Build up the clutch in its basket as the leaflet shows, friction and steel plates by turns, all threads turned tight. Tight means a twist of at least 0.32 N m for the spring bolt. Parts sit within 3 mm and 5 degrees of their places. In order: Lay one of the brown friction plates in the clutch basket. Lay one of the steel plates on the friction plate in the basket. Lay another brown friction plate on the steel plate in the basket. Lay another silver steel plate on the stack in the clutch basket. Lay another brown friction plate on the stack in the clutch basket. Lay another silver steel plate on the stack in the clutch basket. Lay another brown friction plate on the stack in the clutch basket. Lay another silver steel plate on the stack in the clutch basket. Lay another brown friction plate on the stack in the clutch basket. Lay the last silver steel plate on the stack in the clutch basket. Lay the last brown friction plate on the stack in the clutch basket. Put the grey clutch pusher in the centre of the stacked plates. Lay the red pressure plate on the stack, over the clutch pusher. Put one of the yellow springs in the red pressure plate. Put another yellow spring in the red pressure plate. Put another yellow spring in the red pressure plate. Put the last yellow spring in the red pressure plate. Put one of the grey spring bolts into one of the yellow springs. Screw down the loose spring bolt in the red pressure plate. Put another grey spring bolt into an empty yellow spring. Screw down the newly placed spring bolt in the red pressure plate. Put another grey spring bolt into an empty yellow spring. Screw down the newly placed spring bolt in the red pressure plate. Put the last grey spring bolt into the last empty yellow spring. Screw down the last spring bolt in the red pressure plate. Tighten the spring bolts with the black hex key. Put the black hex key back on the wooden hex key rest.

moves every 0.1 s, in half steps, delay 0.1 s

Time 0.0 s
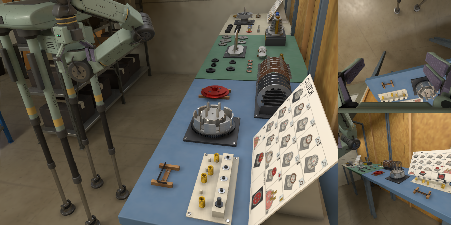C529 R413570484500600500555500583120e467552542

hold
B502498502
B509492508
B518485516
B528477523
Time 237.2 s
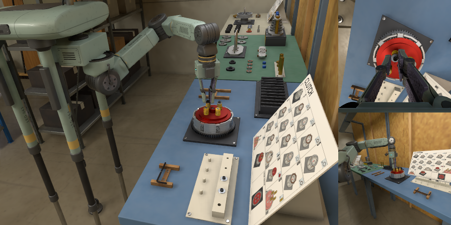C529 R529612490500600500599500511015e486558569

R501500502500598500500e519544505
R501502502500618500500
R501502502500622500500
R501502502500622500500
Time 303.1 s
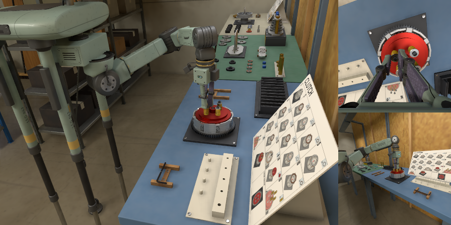C529 R526612479500600500534500594015e496568562

R502500499499380498500
R503500501499380498500e485468502
R501498502498378501500e492486502
R501500502498378501500e499504503
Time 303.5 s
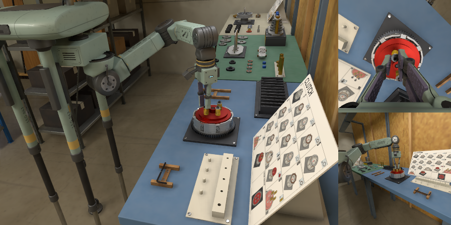C529 R527612479500600500449500586015e493562562

R501500502500380500500e498500501
R501500502500380500500e501502502
R501498502500378500500e497494502
R499500503500380500500e499500503
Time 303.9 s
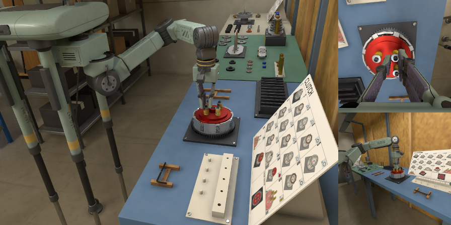C529 R527612479500600500401500515015e493562562

R499500503500380500500e497496502
R498500501500380500500e501506502
R498500501500378500500e497496502
R500500500500378500500e501502502
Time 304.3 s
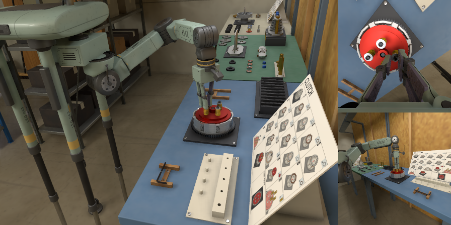C529 R526612479500600500425500434015e493562563

R498500501500378500500e499500503
R497502499500380500500e501506502
R498500501500376500500e497496499
R500500500500380500500e500500500
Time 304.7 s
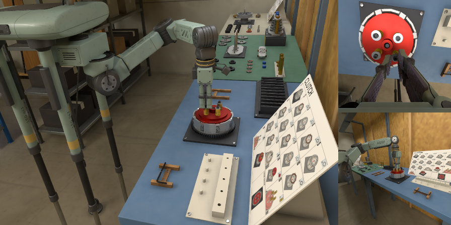C529 R526612479500600500505500400015e493562563

R498500501500380500500e503504501
R499502498500380500500e502502499
R499502498500378500500e500500500
R499502498500380500500e499496498
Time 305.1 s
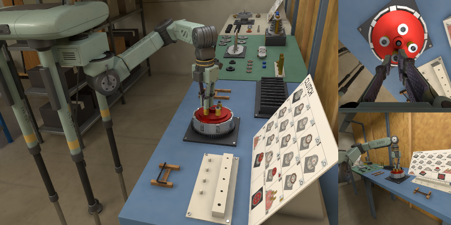C529 R526613479500600500580500440015e493562563

R499500498500388500500
R499500498500426500500
R500500500500472500500
hold
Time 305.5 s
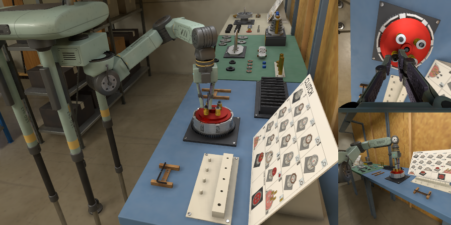C529 R526613479500600500600500501015e491559562

hold
R500500500500550500492
R500500500500598500500e520544502
R501502502500620500500
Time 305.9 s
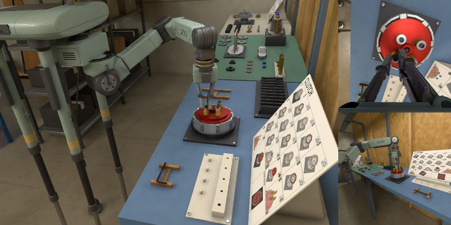C529 R526613479500600500595500468010e493563563

R501500502500622500500
R501502502500620500500
R501502502500614500500e506514499
R501502502500590500497
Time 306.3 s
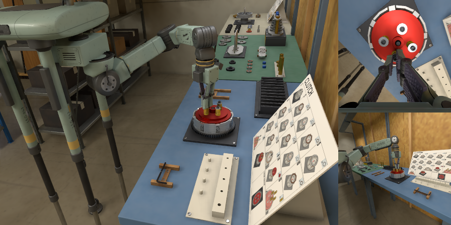C529 R526613479500600500546500411006e496570563

R501502502500560500500
R500502500500544500500
R500502500500540500500
R500502500500538500500
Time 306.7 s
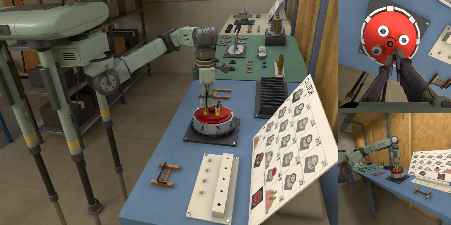C529 R526613479500600500502500400005e497572563

R500502500500546500500e496488500
R502502499500572500500e494484501
R502502499502600499500e496486498
R502502499503618501500e501498497
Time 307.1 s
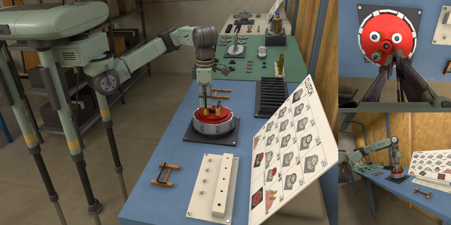C529 R526613479500600499459500409005e496570563

R502502499501620502500e505508497
R502502499500620500500e502504499
R502502499500618500500
R502502499500588500500e505510497
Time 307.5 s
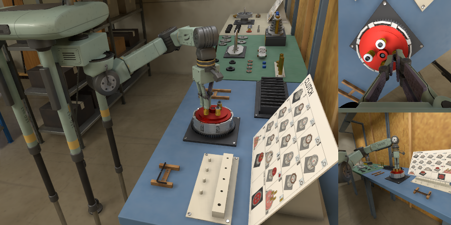C529 R527613479500600500404500474005e497572562

R500502500500558500500e497490499
R500502500500544500500e492482502
R500502500500540500500
R500502500500538500500
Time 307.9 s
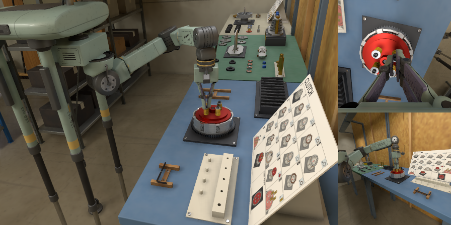C529 R527613479500600500402500518005e497570562

R500502500500544500500
R499502498502572499500e499492498
R499502498500602500500
R499502498500618500500e498496501
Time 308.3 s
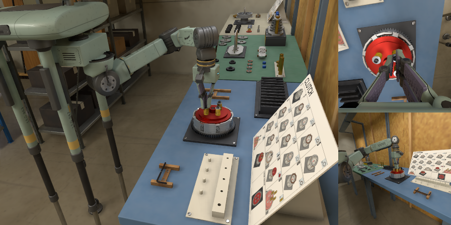C529 R527613479500600500419500558005e497571562

R499502498500616500500e498496501
R500502500500466500500e502504499
R503502501
hold
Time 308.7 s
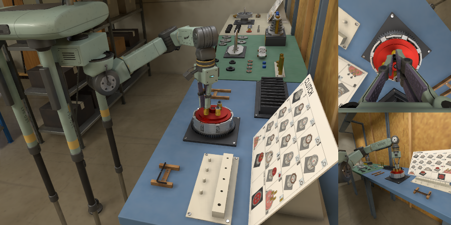C529 R526613479500600500440500580006e497572562

hold
hold
R500502500500500500513
hold
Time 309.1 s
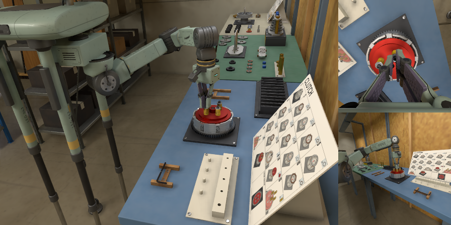C529 R527613479500600500430500571005e497572562

hold
hold
hold
hold
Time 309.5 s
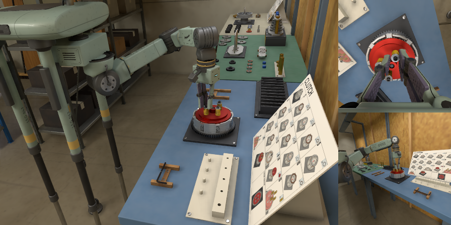C529 R527613479500600500430500571019e497572562

R500496500
R500490500
R497482495499498498500
R489474485498496497500
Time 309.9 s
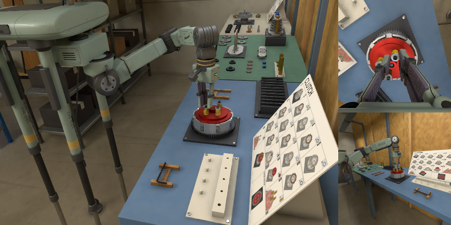C529 R526611478500600500429500571019e497571562

R475472468498492492500
R455480447495486487500
R439494431493482483497
R428512417491478480500
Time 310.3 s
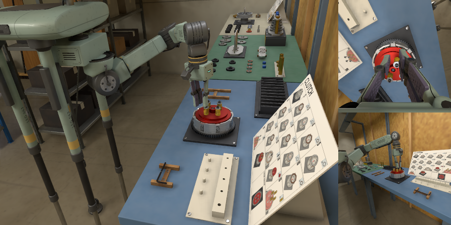C529 R518607468509600497424509564017e497565557

R422530409489476477500e520482442
R420542406488476475500e533502425
R423546408487476478500e537512409
R423548408483476480500e535514394
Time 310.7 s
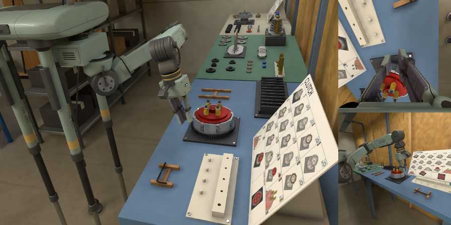C529 R502615449527596493417527549016e503563542

R420550406482476478500e525498379
R422550409483478480497e518508364
R427550415484482481500e512522361
R436550426487486486500e500518373
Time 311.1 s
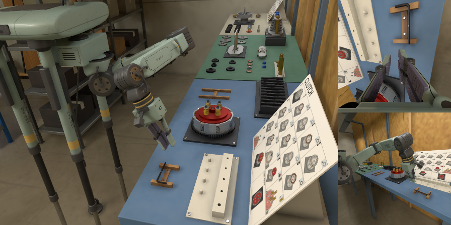C529 R486625430543589488416545531013e508565514

R447544441489490490500e491510397
R465532460
R480520477497498499500
R493510492
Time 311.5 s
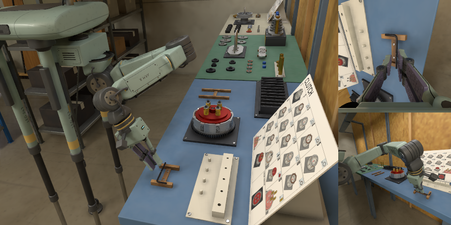C529 R478632420548587486417550525013e506567497

R499502498
hold
hold
hold
hold
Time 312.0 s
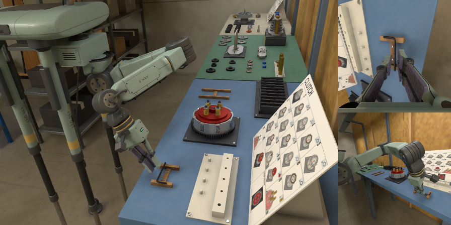C529 R478633420548587486417550525013e506567497

R502504499
R504508500
R504510500
R504510500
R504510500
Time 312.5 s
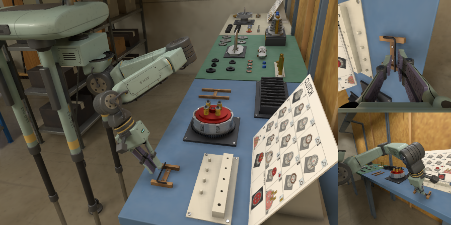C529 R478635420548587486417550525013e506568497

R506510499
R506510499
R506510499
R505510501
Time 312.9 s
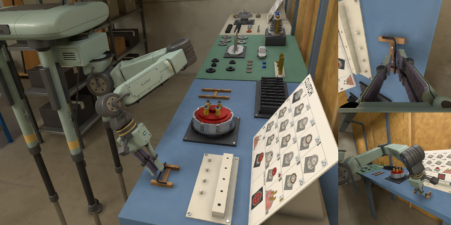C529 R480637420548587486417550525013e507569498

R504510500
R504512500499502498500
R506510499
hold
